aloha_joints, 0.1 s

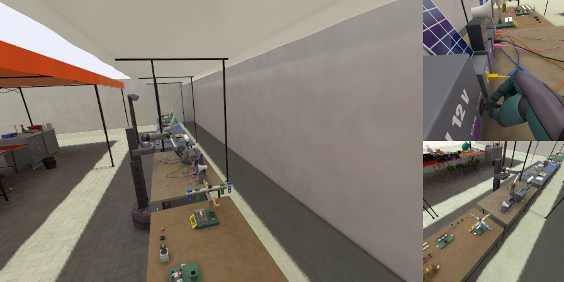R joints -30 97 -66 106 147 22 5, 535 -294 57, 65 -17 -74, -24 -97 0, 0, tips 7 37 124, 17 55 127, 7 45 63, -10 43 56, -22 42 50. Torso joints 751. Base. Camera 226 -2295 882, 28 92 -27, 95 -30 -5
[-0.524, 1.687, -1.145, 1.854, 2.565, 0.378, 0.083, 0.00, 0.007, 0.037, 0.124, 0.017, 0.055, 0.127, 0.007, 0.045, 0.063, -0.010, 0.043, 0.056, -0.022, 0.042, 0.050, 0.751, 0.000, 0.000, 0.000]

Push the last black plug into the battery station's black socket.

[-0.521, 1.677, -1.137, 1.831, 2.552, 0.360, 0.087, 0.00, 0.018, 0.069, 0.110, 0.023, 0.020, 0.109, 0.007, 0.045, 0.063, -0.011, 0.043, 0.056, -0.021, 0.041, 0.051, 0.751, 0.000, 0.000, 0.000]
